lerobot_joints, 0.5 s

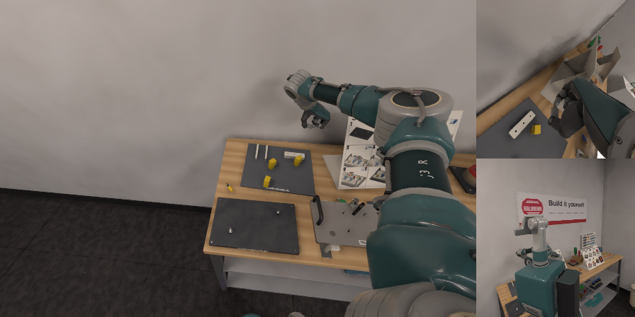R joints 94 51 -112 59 67 -89 113, 601 -511 181, 1 0 -100, -19 -98 0, 0, tips 18 35 106, 19 54 108, 7 45 63, -10 43 56, -22 42 51. Torso joints 822. Base. Head -20 47. Camera 129 -33 663, 64 -23 -73, -34 -94 0
{"j1.pos": 94.5, "j2.pos": 50.5, "j3.pos": -111.8, "j4.pos": 58.8, "j5.pos": 66.9, "j6.pos": -88.5, "j7.pos": 112.6, "grip.pos": 0, "thumb_x.pos": 17.7, "thumb_y.pos": 34.9, "thumb_z.pos": 106.0, "index_x.pos": 18.8, "index_y.pos": 54.0, "index_z.pos": 107.9, "middle_x.pos": 6.8, "middle_y.pos": 44.6, "middle_z.pos": 62.7, "ring_x.pos": -10.0, "ring_y.pos": 42.6, "ring_z.pos": 55.8, "little_x.pos": -21.8, "little_y.pos": 41.9, "little_z.pos": 50.6, "t1.pos": 821.7, "forward.pos": 0.0, "left.pos": 0.0, "turn_left.pos": 0.0, "pan.pos": -20.0, "tilt.pos": 47.0}

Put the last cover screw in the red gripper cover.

{"j1.pos": 105.2, "j2.pos": 52.8, "j3.pos": -110.9, "j4.pos": 61.0, "j5.pos": 66.6, "j6.pos": -97.6, "j7.pos": 106.1, "grip.pos": 0, "thumb_x.pos": 17.5, "thumb_y.pos": 40.6, "thumb_z.pos": 103.7, "index_x.pos": 19.9, "index_y.pos": 47.2, "index_z.pos": 103.8, "middle_x.pos": 6.8, "middle_y.pos": 44.6, "middle_z.pos": 62.6, "ring_x.pos": -10.5, "ring_y.pos": 42.1, "ring_z.pos": 56.4, "little_x.pos": -21.4, "little_y.pos": 41.9, "little_z.pos": 50.4, "t1.pos": 821.8, "forward.pos": -0.1, "left.pos": -0.1, "turn_left.pos": 0.0, "pan.pos": -19.9, "tilt.pos": 47.0}
